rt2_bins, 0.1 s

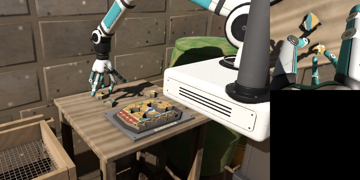R 693 121 61, -1 -1 -100, 95 32 -1, 58, tips 0 -37 147, 112 -36 130, 22 30 147, -22 30 147, -113 -37 129. Base. Camera -282 618 488, 76 -53 -37, -57 -82 1

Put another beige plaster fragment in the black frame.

0 134 129 125 128 128 130 161 128 128 128 128 128 128 128 128 128 128 128 128 128 128 128 128 128 128
